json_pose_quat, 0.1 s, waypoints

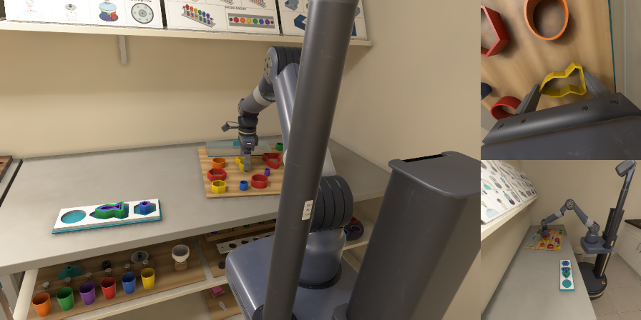R 609 -73 32, 0 0 -100, 97 -25 0, 84. Base. Camera -360 388 558, 82 -37 -44, -38 -92 7
{"arm": {"position": [0.609, -0.073, 0.032], "rotation": [0.001, 0.789, 0.614, 0.003], "gripper": 0.084}, "base": [0.000, 0.000, 0.000]}

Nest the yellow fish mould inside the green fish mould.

{"arm": {"position": [0.607, -0.070, 0.039], "rotation": [0.001, 0.787, 0.617, 0.003], "gripper": 0.083}, "base": [0.000, -0.001, 0.000]}
